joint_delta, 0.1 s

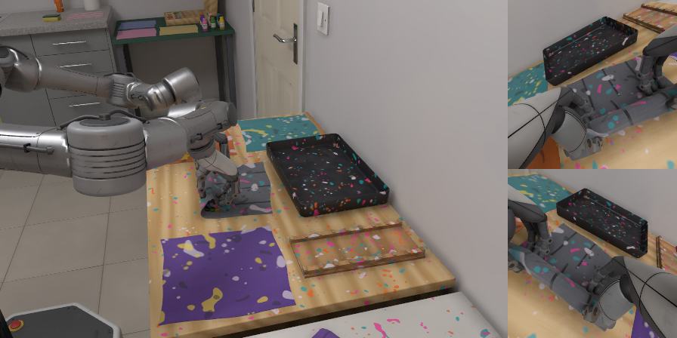R joints 81 50 -84 94 -102 62 -111, 602 -76 833, -32 17 -93, 95 0 -33, 28, tips 15 30 133, 25 72 135, 6 77 135, -11 74 131. L joints 53 38 -51 113 53 -92 77, 608 72 833, -32 -17 -93, -95 0 33, 28, tips 15 -30 133, 24 -74 135, 7 -76 135, -11 -74 131. Torso joints 632. Base. Camera 524 -1008 1427, 17 85 -49, 97 -22 -4

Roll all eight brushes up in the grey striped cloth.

R492483509431592532419495t500504499i500499500m500498500r500499500 L521487518448580479478482t500494499i500504499m500504499r500500501 B500500500
